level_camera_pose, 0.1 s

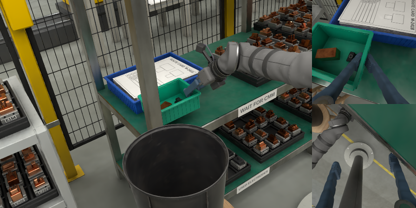R 309 182 932, 0 100 0, 14 0 99, 124. L 46 578 958, -55 68 47, 76 18 63, 5. Camera 1207, -7 54 84, 99 13 0
R577546483500600500514500599124 L512645490445568547576518563005

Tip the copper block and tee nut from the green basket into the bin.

L512644490443568547575520563000
